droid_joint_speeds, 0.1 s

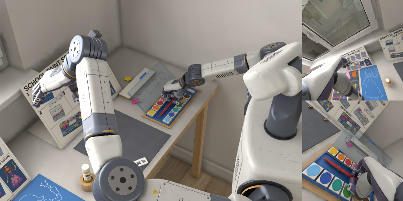R joints -32 70 6 92 46 -31 37, 413 -584 8, 0 0 -100, 94 -34 0, 0, tips 18 35 106, 19 54 108, 7 45 64, -10 42 57, -22 42 52. L joints 109 9 -73 70 69 -97 57, 625 -10 518, 0 0 -100, -100 0 0, 96, tips 15 12 123, 21 -106 124, 4 -106 125, -13 -107 122, -28 -104 102. Torso joints 659. Base. Camera 204 746 1310, 16 -70 -69, -98 -21 -1

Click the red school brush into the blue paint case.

[0.08, -0.03, -0.08, -0.04, -0.01, 0.02, -0.02, 1.00, 0.000, 0.000, 0.000, 0.000, 0.000, 0.000, 0.000, 0.000, 0.000, 0.000, 0.000, 0.000, 0.000, 0.000, 0.000, 0.00, -0.01, 0.00, -0.01, 0.00, 0.00, 0.00, 0.00, 0.000, 0.000, 0.000, 0.000, 0.000, 0.000, 0.000, 0.000, 0.000, 0.000, 0.000, 0.000, 0.000, 0.000, 0.000, 0.000, 0.000, 0.000, 0.00]
